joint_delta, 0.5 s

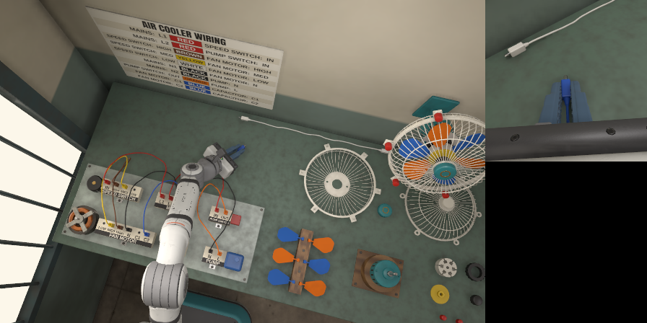R joints -9 42 88 -89 36 -63, 810 -13 15, 69 -49 -53, -58 -81 -1, 11. Torso joints 353. Base. Camera 436 -116 1255, 26 6 -96, 24 -97 0

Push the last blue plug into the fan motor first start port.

R497459488565507509489 B500500500
